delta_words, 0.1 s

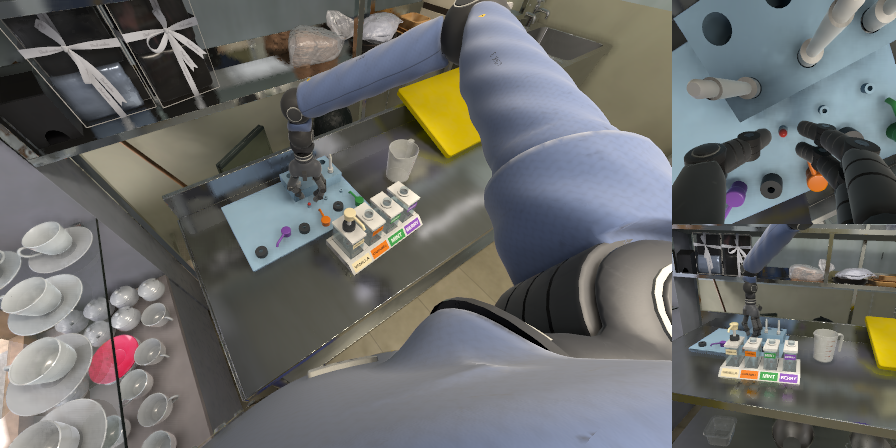R -106 730 678, 0 100 0, 100 0 3, 32, tips 0 -28 177, 15 26 178, -15 27 178. Head -24 53. Camera 801, 0 80 59, 100 0 0

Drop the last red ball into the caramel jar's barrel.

R right 1 down 6 near 1 close 6t500505500i500495500m500495500 E500500
